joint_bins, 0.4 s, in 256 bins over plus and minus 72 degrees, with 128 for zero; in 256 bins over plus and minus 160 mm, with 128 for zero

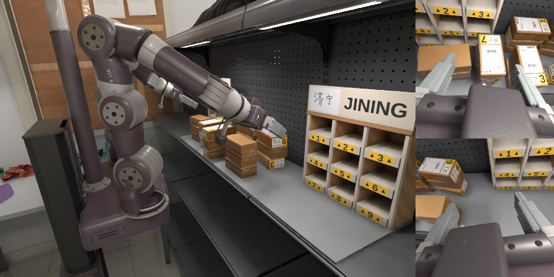R joints 33 -5 -13 144 -100 -36 75, 415 -267 227, 81 16 -56, 18 -98 -1, 94. L joints 37 -5 -10 141 -102 -38 74, 414 289 230, 81 -14 -56, -17 -99 -1, 94. Torso joints 798. Base. Camera -12 -789 423, 40 86 -31, 90 -44 -6

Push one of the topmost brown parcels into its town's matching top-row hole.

87 124 131 132 143 151 134 255 128 128 128 128 128 128 128 255 128 128 128 128
